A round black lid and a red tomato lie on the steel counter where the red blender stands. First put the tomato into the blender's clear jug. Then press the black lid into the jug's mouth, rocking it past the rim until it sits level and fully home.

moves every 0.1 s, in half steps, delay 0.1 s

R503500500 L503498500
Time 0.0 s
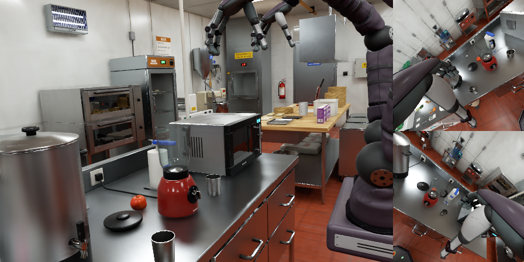C510 R569477534500600500414500552114t515476637i521609641m504609641r487610636l472611618e667475539 L527484454500600500586500448114t515524637i521391641m504391641r487390636l472389618e616479401

Lm500502500
Li498500500m500520499r500512501l500503502
Li496500500m500552482r501549491l498528508
R500498500 Li495500500m502564459r502570464l501567494
Li496500500m503545445r503556438l505573459
Lr502525454l506540441
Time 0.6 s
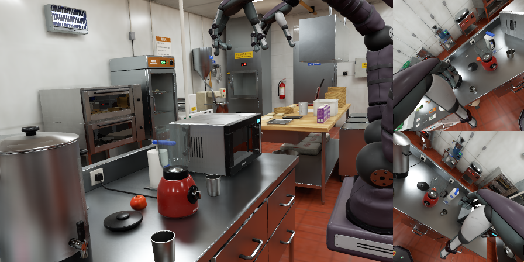C510 R569477534500600500414500552114t515476637i521609641m504609641r487610636l472611618e667475539 L528484454500600500586500448091t515525637i517391641m504446619r489444622l471428625e616479401

L500500500r502504476l504509459
Lm500501496r501500491l502498483
Lt500499500i500501500l501499494
L497502512t500489502i500512500
L487506530503500500500t500486502i500512500
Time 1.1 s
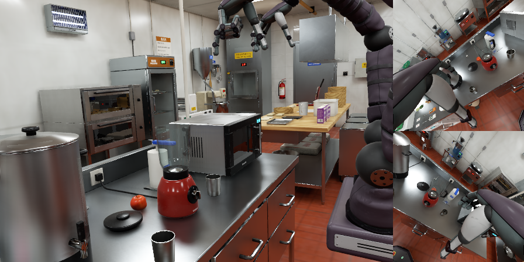C510 R569477534500600500414500552114t515476637i521609641m504609641r487610636l472611618e667475539 L527484454500600500586500448082t515525637i515391641m507465580r491468570l478469564e616479401

L473514553504500499500t500485502i500512500
L458522574507500500500t500495503i500504501m500500499l500500499
L446534591508502501500t500485504i500518500m500500496r500499497l500500497
L436542601511502502500t500499498i500503499m499500500r500499500l500501500
L430552606514502502500t500496500i501512499m500500499r500500499l500500499
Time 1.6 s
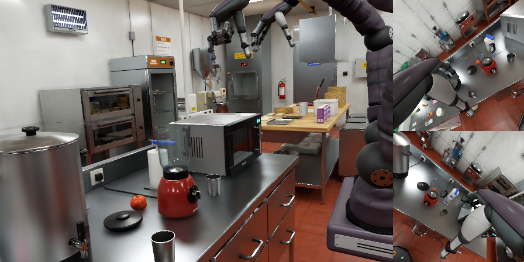C510 R569477534500600500414500552114t515476637i521609641m504609641r487610636l472611618e667475539 L521488464500600503586501448053t515505643i515410641m507465579r491468569l478468562e610478404

L424558605516502501500t501477498i502525495m500500497r500499497l500499498
L420566600518502501500t500504498i500494500m500500501r500500501l500500501
L419572596518502501500m500500503
L417578590521500502500r500501503
L417582585521500502500t500505499
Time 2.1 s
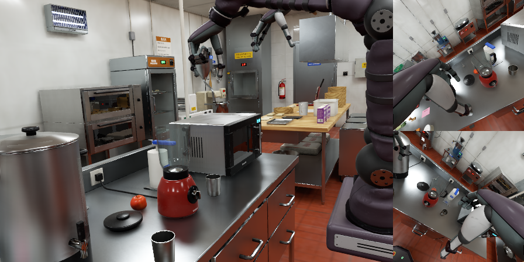C510 R569477534500600500414500552114t515476637i521609641m504609641r487610636l472611618e667475539 L506500486500599513585507447049t515503640i515413641m506465579r491467569l478469562e597477411

L415584579521500502500
L415588577521502502500
L414592572523502500500
L415596567524502502500
L414598562524502502500
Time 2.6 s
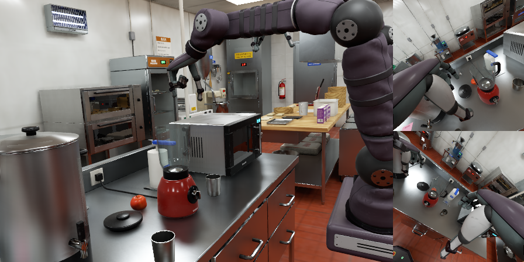C510 R569477534500600500414500552114t515476637i521609641m504609641r487610636l472611618e667475539 L488517504501596527584514448056t515507639i515409640m506465580r491468570l478469563e582479419

L415600559524502502500
L416602558524502502500
L415604554523500500500
L417606553523500500500
L416608551521500502500
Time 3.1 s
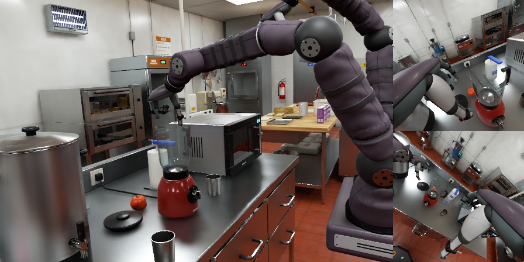C510 R569477534500600500414500552114t515476637i521609641m504609641r487610636l472611618e667475539 L471537517501591542583522449056t515507639i515409640m506465580r491468570l478469563e566485426

L417612550521502502500
L418612547521502502500
L421614545521502502500
L421616542520500503500
L424618542520500503500
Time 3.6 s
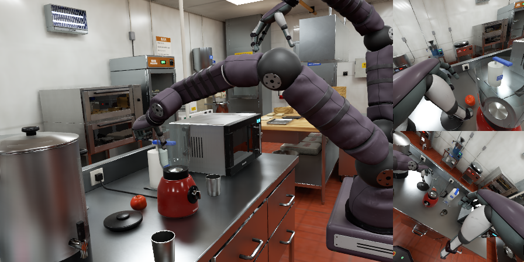C510 R569477534500600500414500552114t515476637i521609641m504609641r487610636l472611618e667475539 L454560528502584554582529451056t515507639i515409640m506465580r491468570l478469563e545501432

L424618542518500501500
L427620543517500502500
L431622542516500501500
L437622543513500500500
L443622541510500500500
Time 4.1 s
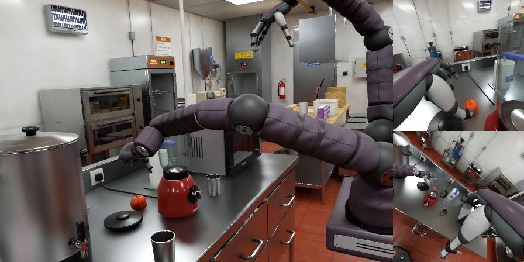C510 R569477534500600500414500552114t515476637i521609641m504609641r487610636l472611618e667475539 L438584538502577564582535454056t515507639i515409640m506465580r491468570l478469563e529528437

L452614539
L465604537
L480584530
L494564525
L499542516
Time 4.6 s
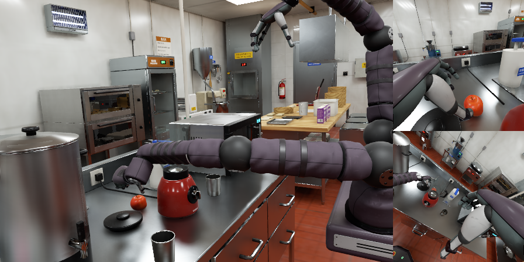C510 R569477534500600500414500552114t515476637i521609641m504609641r487610636l472611618e667475539 L428606546503574567582537456056t515507639i515409640m506465580r491468570l478469563e524555451

L501522512
hold
hold
L503498500
hold
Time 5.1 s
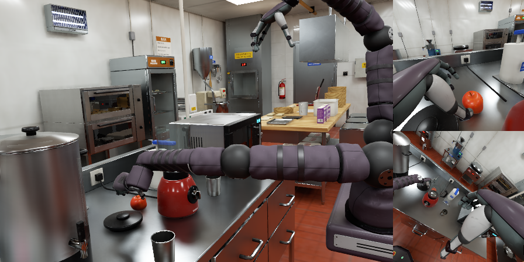C510 R569477534500600500414500552114t515476637i521609641m504609641r487610636l472611618e667475539 L428612548502574567582537456056t515507639i515409640m506465580r491468570l478469563e525560456

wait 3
L506496498
hold
hold
L504496499
hold
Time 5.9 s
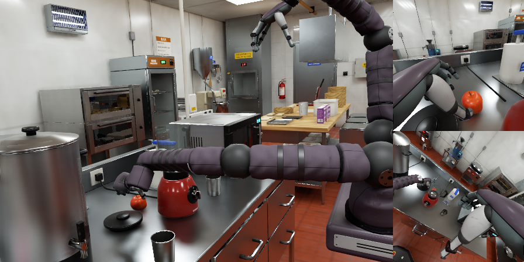C510 R569477534500600500414500552114t515476637i521609641m504609641r487610636l472611618e667475539 L428612548502574567582537456056t515507639i515409640m506465580r491468570l478469563e525560455

hold
L503498500
L504508505
L504520512
L506534521
L509546528e514550542
L510550533501500502500e521552557
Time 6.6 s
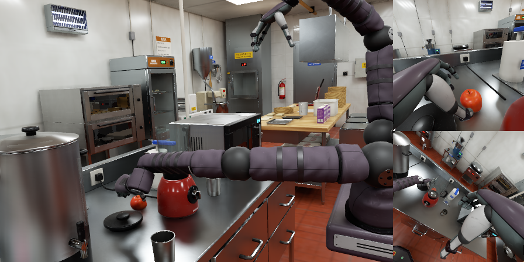C510 R569477534500600500414500552114t515476637i521609641m504609641r487610636l472611618e667475539 L428616551502574567582537456056t515507639i515409640m506465580r491468570l478469563e525562457

L512550529e530554570
L512546523e527546560
L510538517e517542530
Le507530510
hold
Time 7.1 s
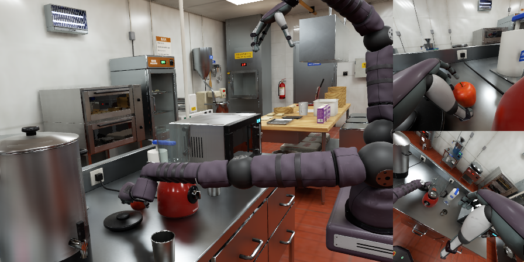C510 R569477534500600500414500552114t515476637i521609641m504609641r487610636l472611618e667475539 L430625556502574567581538456056t515507639i515409640m506465580r491468570l478469563e530572468

hold
hold
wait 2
Lt500495500i500505500
hold
Lt500495500i500505500
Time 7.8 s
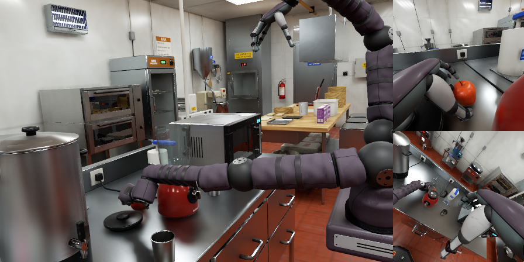C510 R569477534500600500414500552114t515476637i521609641m504609641r487610636l472611618e667475539 L430626556502574567582538456054t515506640i515410640m506465580r491468570l478469563e530574468

Lt500495500i500505500
Lt500495500i500505500
Lt500496500i500505500
Lt500497500i500505500
Li500505500
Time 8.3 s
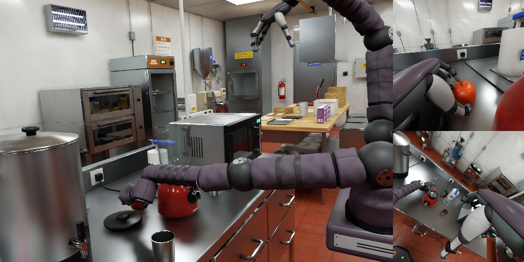C510 R569477534500600500414500552114t515476637i521609641m504609641r487610636l472611618e667475539 L430626556502574567582538456041t515498640i515419640m506465580r491468570l478469563e530574468

Lt500498500i500505500
Li500499500
Li500503499m500500499
Lt500494500i500508498m500500497r500499497l500499498
Lt500489500i500514498m500500496r500500496l500500497
Lt500489500i501512498m500500496r500500496l500500497
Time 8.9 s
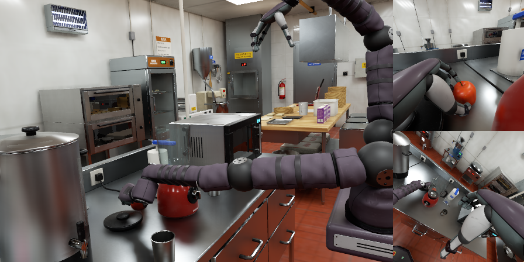C510 R569477534500600500414500552114t515476637i521609641m504609641r487610636l472611618e667475539 L430626556502574567582538456037t515496640i515424640m506465578r491467568l478468561e530574468

Lt500486499i501513498m500500496r500500496l500499497
Li501513498m500500496r500499496l500499497
Lm500500496r500499497l500499497
Lm500500496r500499497l500499497
Li501514497m500500496r500499497l500499497
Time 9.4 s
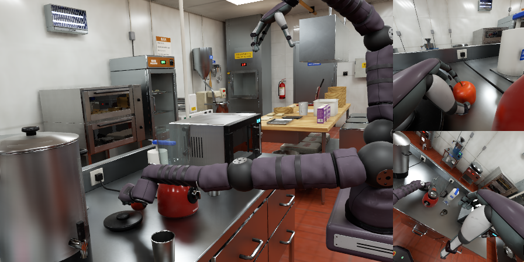C510 R569477534500600500414500552114t515476637i521609641m504609641r487610636l472611618e667475539 L430626556502574567582538456034t515493640i515425640m506465571r491467562l478467556e530574468

hold
L504496499m500499497r500499498l500499498
L505486496
Re500500500 L504472495501500502500t501488499m500498498r499498498l499499499e488474481
L502454489502502506500e478458454
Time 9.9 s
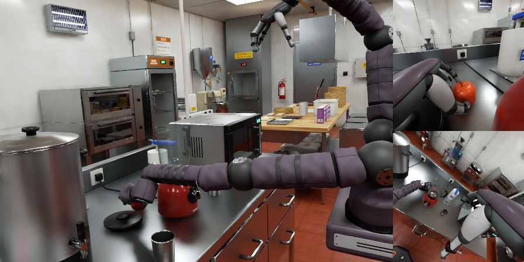C510 R569477534500600500414500552114t515476637i521609641m504609641r487610636l472611618e668475539 L430625556502574567582538456034t515493640i515426640m506464566r491465559l478465553e530573468

L503438480502502509500
L503416470502504509500
L505398466501504512500
L506382465501506512500
L506370465501506514500
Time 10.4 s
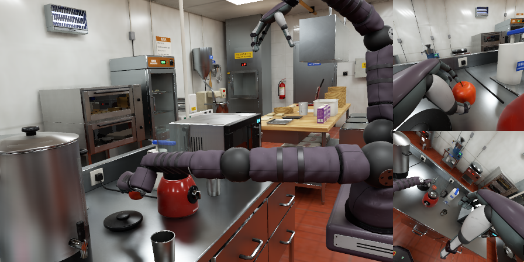C510 R569477534500600500414500552114t515476637i521609641m504609641r487610636l472611618e668475539 L430610552499573568578544455034t515493640i515426640m506462565r490464557l477465552e525562455

L508364467498508514500
L509360468496508515500
L510360470496508515500
L512360469494508515500
L516360471494508515500
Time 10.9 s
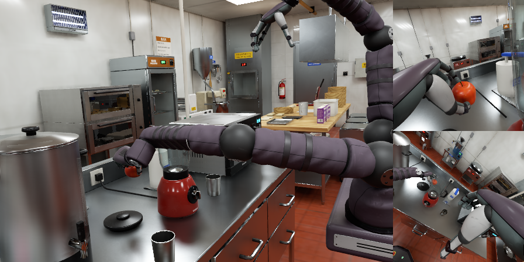C510 R569477534500600500414500552114t515476637i521609641m504609641r487610636l472611618e667475539 L430583546494574567571551451034t515493640i515426640m506462565r490464557l477465552e524544443

L520358473491508514500
L524358475488510514500
L529358478484510515500
L537360482481512514500
L545362486478514514500
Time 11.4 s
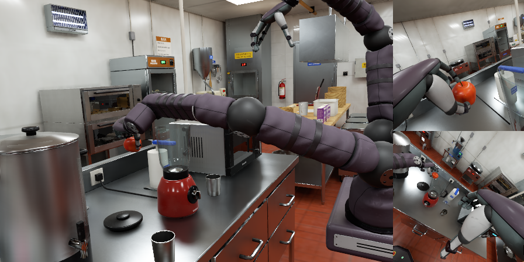C510 R569477534500600500414500552114t515476637i521609641m504609641r487610636l472611618e667475539 L434556540491578562562553442034t515493640i515426640m506462565r490464557l477465552e529527438

L556368495474516515500
L570380503470518513500
L584398512466518511500
L594420522463520508500
L601444531462520506500
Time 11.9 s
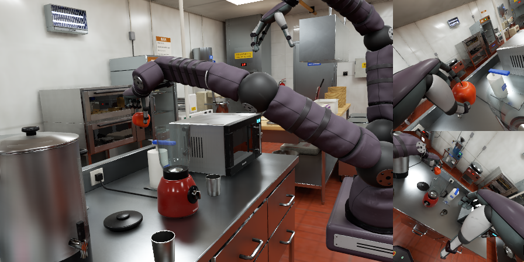C510 R569477534500600500414500552114t515476637i521609641m504609641r487610636l472611618e667475539 L446532540489588546550545426034t515493640i515426640m506462565r490464557l477465552e537512442

L606466538462520503500
L603486540463520501500
L595498539467518500500
L578506534472516499500e514494532
L560508527479512498500e509498526
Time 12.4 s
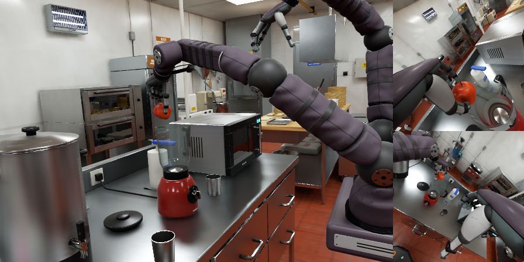C510 R569477534500600500414500552114t515476637i521609641m504609641r487610636l472611618e667475539 L466528546493597524538525411034t515493640i515426640m506462565r490464557l477465552e544504449

L542506519486508498500e504502519
L526504511e504500512
Le502502506
L508500501
hold
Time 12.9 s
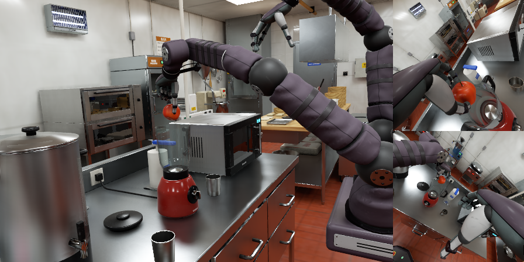C510 R569477534500600500414500552114t515476637i521609641m504609641r487610636l472611618e667475539 L473529549494598516534517407034t515493640i515426640m506462565r490464557l477465552e546503452

hold
hold
L501512502497500500500
L500528503494500499500
L501552504490500497500
L501566504489500496500
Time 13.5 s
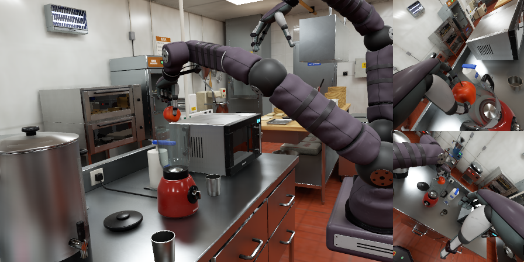C510 R569477534500600500414500552114t515476637i521609641m504609641r487610636l472611618e667475539 L473532549495599514534515407034t515493640i515426640m506462565r490464557l477465552e546504452

L502578503
L501584502494500499500
L502588499
L502588499
L503590498
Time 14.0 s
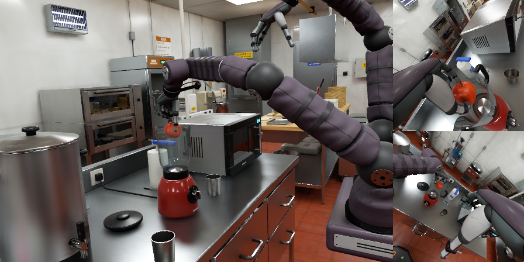C510 R569477534500600500414500552114t515476637i521609641m504609641r487610636l472611618e667475539 L473549550496599510534510406034t515493640i515426640m506462565r490464557l477465552e544506452

L503588498
L503586498
L502580499
L503566500
L502550499
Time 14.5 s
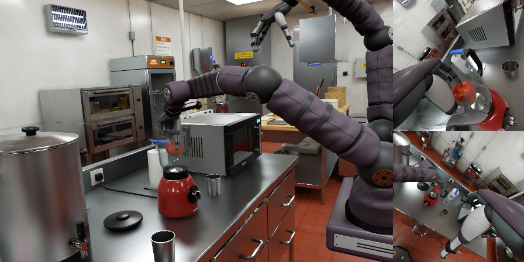C510 R569477534500600500414500552114t515476637i521609641m504609641r487610636l472611618e667475539 L473567550496599510534510407034t515493640i515426640m506462565r490464557l477465552e541508449

L502528499
hold
L503502498
hold
hold
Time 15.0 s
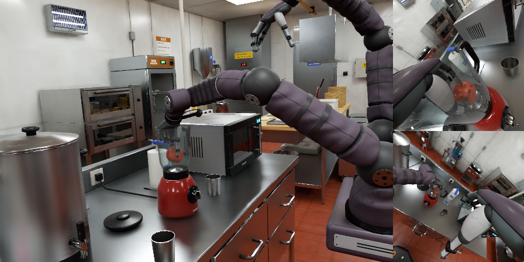C510 R569477534500600500414500552114t515476637i521609641m504609641r487610636l472611618e667475539 L473573550496599510534510406034t515493640i515426640m506462565r490464557l477465552e540509449

hold
Lt500494500i500506499
Lt501500500i500501500
Lt500502500i500498500
Lt500503500i500496500
Li500495500m500502505r500502504l501502504
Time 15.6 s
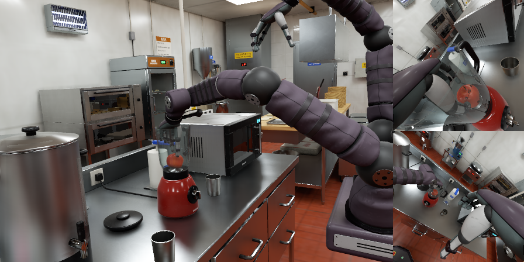C510 R569477534500600500414500552114t515476637i521609641m504609641r487610636l472611618e667475539 L473572550496599510534510407036t515494640i515425640m506462565r490464557l477465552e541509448

Lt500501500m500503509r500502506l501502505
Lm500503509r501502506l500501506
Lm500500508r501501507l500501506
Lr500502506
Lm500499503
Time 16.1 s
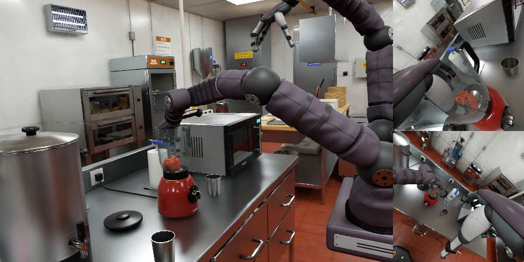C510 R569477534500600500414500552114t515476637i521609641m504609641r487610636l472611618e667475539 L473572550496599510534510407039t515496640i515421640m506465577r491467567l478468561e541509448

Lr500501502
Lm500500501
Ll500500501
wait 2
R504488499e500490500 L502488499e493498498
R504472499e500474500 L502472499e493480498
R503452498e497456500 L502452499e496462498
R503440498e496446498 L503438500e498448501
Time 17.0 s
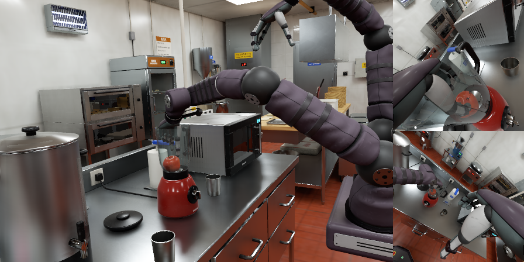C510 R569476535500600500414500552114t515476637i521609641m504609641r487610636l472611618e667474539 L473571549496599510534510407039t515496640i515421640m506465580r491468570l478468563e540508448

R502438499e496442498 L503438500e500444503
R503448500e501444502 L503446500e498446501
R502466499e503460500 L502464499e497462502
L502482499
hold
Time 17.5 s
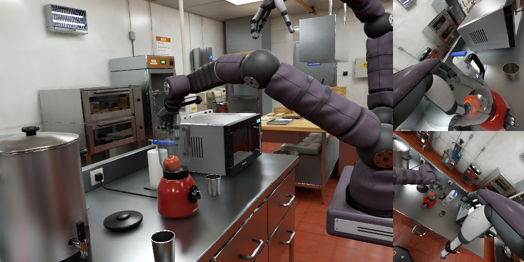C510 R569465535500600500414500552114t515476637i521609641m504609641r487610636l472611618e667463539 L473560550496599510534510407039t515496640i515421640m506465580r491468570l478468563e540497448

hold
hold
L503480500
L503462500
L503436500
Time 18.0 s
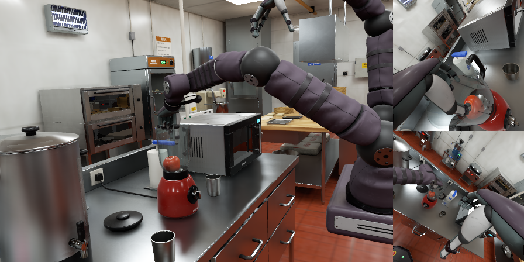C510 R569464534500600500414500552114t515476637i521609641m504609641r487610636l472611618e667462539 L473559550496599510534510407039t515496640i515421640m506465580r491468570l478468563e540497448

L500418497
L490400487502498499500
L476394475502494496500
L448410451504486495500
L423442431505478494500
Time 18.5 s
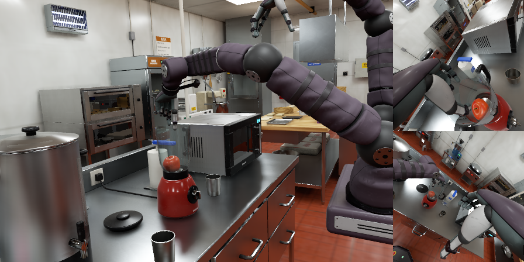C510 R569464534500600500414500552114t515476637i521609641m504609641r487610636l472611618e667462539 L471543548497599510535511407039t515496640i515421640m506465580r491468570l478468563e542494449

L400482417507470490500
L391516415509464488500
L394546422510460487500
L399566433512458486500
R504498499 L411580445512456486500
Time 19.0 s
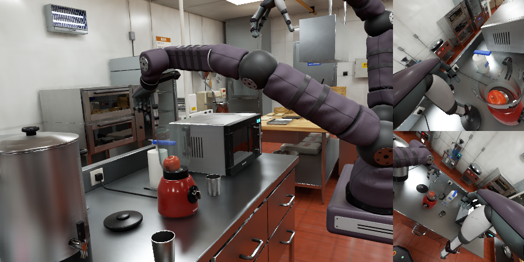C510 R569464534500600500414500552114t515476637i521609641m504609641r487610636l472611618e667462539 L453539534501599515554512417039t515496640i515421640m506465580r491468570l478468563e538499449

L418590454512454486500
L428598464510454487500
L436602471510454487500
L444608479510456487500
L450612483512456486500
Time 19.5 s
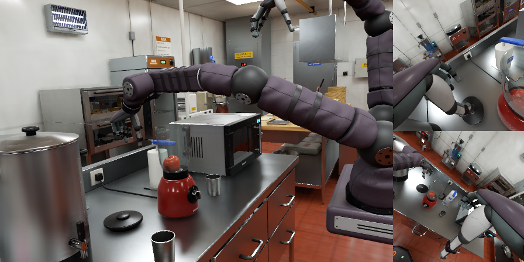C510 R569464534500600500414500552114t515476637i521609641m504609641r487610636l472611618e668462539 L436558525506597524578511439039t515496640i515421640m506465580r491468570l478468563e533509450

L454618489512456486500e480558517
L458626491512456486500
L462632496512456489500
L467636500510458490500
L475636504510462490500
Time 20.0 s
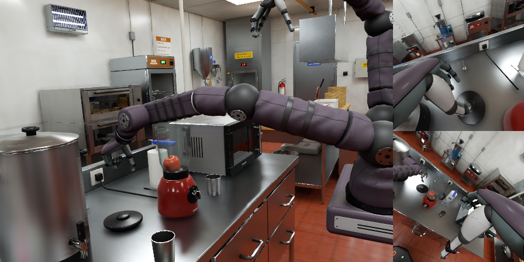C510 R569464534500600500414500552114t515476637i521609641m504609641r487610636l472611618e668462539 L426583523507594534594505466039t515496640i515421640m506465580r491468570l478468563e529520453

L481634504508468491500
L485620504505476494500
L491604504504484495500
L495580504502490499500
L500558500
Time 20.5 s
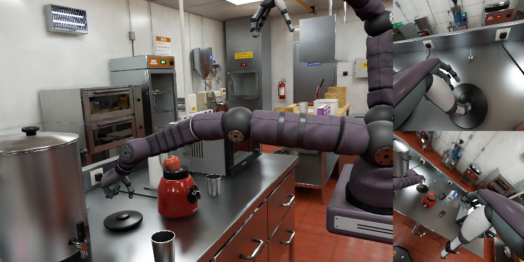C510 R569464534500600500414500552114t515476637i521609641m504609641r487610636l472611618e668462539 L421609524505591540599500487039t515496640i515421640m506465580r491468570l478468563e527537461

L502534499
L503516500
L503506500500500500500
hold
hold
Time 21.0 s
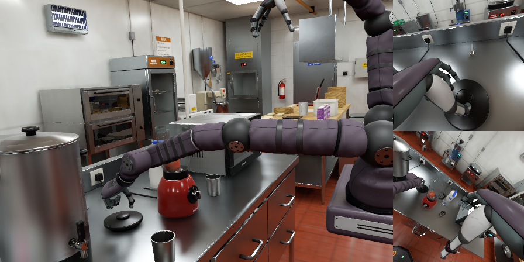C510 R569464534500600500414500552114t515476637i521609641m504609641r487610636l472611618e668462539 L421617525504591540599500489039t515496640i515421640m506465580r491468570l478468563e527543463

hold
L503510498
L503522498
L502536496
L500542497
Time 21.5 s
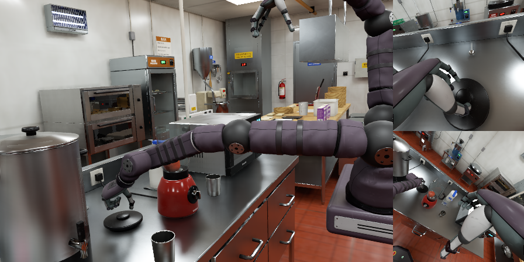C510 R569464534500600500414500552114t515476637i521609641m504609641r487610636l472611618e668462539 L421619525504591540599500489039t515496640i515421640m506465580r491468570l478468563e527545464

L503540498
L503532498
hold
hold
hold
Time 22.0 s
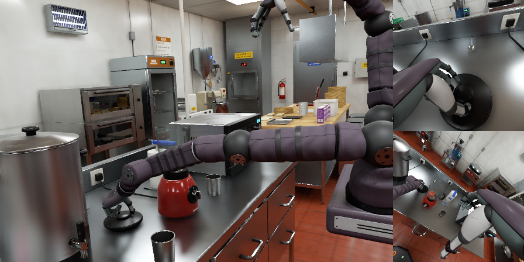C510 R569464534500600500414500552114t515476637i521609641m504609641r487610636l472611618e668462539 L420626524505591540599500489039t516496640i515421640m506465580r491468570l478468563e528552465

Lt499499500
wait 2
Lt499495500i500505500
hold
Li500505500
Li500505500
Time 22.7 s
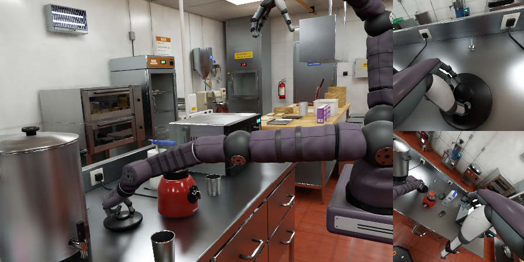C510 R569464534500600500414500552114t515476637i521609641m504609641r487610636l472611618e668462539 L420626524505591540599500489034t516494640i515425640m506465580r491468570l478468563e528553465

Li500505500
Lt499497500i500505500
Lt499496500i500499500
Lt500497500i501503500
Lt500492499i501509498m500500498r500499498l500500498
Lt500486498i501516496m500500496r500500496l500500497
L503500500t500484498i501516495m500500496r500500496l500500497
Lt500483498i501517495m500500496r500499496l500499497
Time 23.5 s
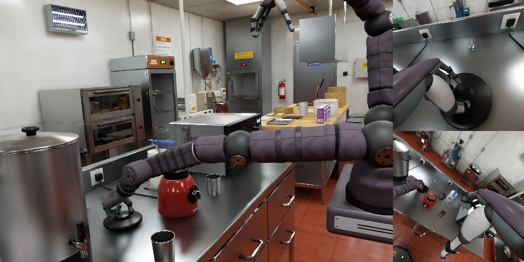C510 R569464534500600500414500552114t515476637i521609641m504609641r487610636l472611618e668462539 L420626524504591540599500489029t516491640i515430640m506465577r491467567l478468561e528553465

Lm500500496r500499496l500499497
Lm500500496l500499497
Lm500500496r500499497l500499497
hold
L504498499m500499496r500499497l500499497
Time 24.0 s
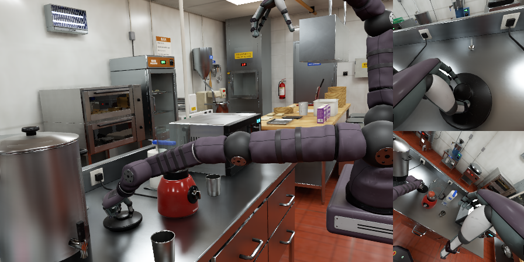C510 R569464534500600500414500552114t515476637i521609641m504609641r487610636l472611618e668462539 L420626524505591540599500489028t516490640i515431640m506465571r491466562l478466556e528553466

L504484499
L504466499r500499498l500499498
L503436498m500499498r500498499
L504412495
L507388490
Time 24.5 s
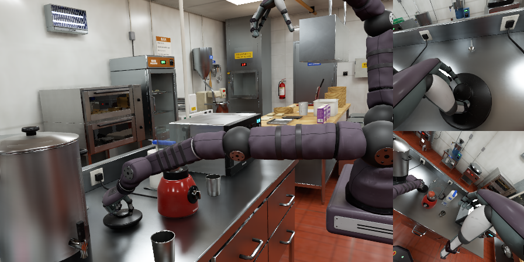C510 R569464534500600500414500552114t515476637i521609641m504609641r487610636l472611618e668462539 L421622525505591540599500489029t515490640i515431640m506463566r491464558l478465553e528548464

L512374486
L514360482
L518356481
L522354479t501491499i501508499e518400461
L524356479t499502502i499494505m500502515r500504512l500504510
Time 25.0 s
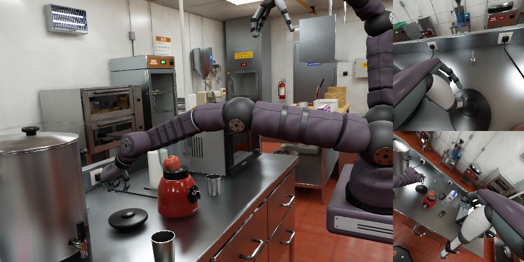C510 R569464534500600500414500552114t515476637i521609641m504609641r487610636l472611618e668462539 L422598522504591540599500490005t516475638i516447636m506463565r491464558l478465552e529526459

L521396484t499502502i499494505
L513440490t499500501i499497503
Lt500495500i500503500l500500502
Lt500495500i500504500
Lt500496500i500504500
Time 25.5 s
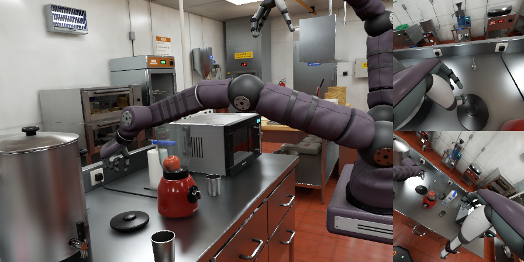C510 R569464534500600500414500552114t515476637i521609641m504609641r487610636l472611618e667462539 L425579519504591540599500489003t515472639i516444640m507465580r491468570l478469562e532513454

Lt500496500i500504500
Li500504500
Lt500509500i500491500
Lt499522500i499478500
Lt500530500i500469500
